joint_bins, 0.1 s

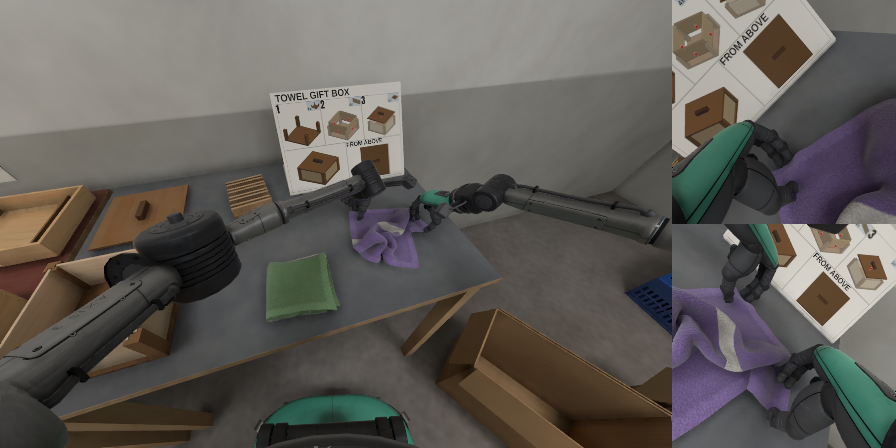R joints 83 65 -97 95 72 -32 15, 566 -272 16, 4 2 -100, 92 40 5, 31, tips 15 24 124, 24 70 125, 7 70 125, -10 40 66, -21 39 60. L joints 75 -4 -80 54 31 -70 68, 618 -96 15, -1 0 -100, -100 -7 1, 26, tips 14 -27 123, 23 -68 125, 6 -67 125, -10 -40 64, -21 -39 58. Torso joints 238. Base. Head -3 40. Camera 139 -3 489, 67 -3 -74, -4 -100 1

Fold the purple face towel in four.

128 128 128 128 128 128 128 62 128 129 128 128 127 128 128 127 128 128 128 128 128 128 128 128 128 128 128 128 128 128 25 128 127 128 128 129 128 128 129 128 128 128 127 128 128 128 128 128 128 128 128 128
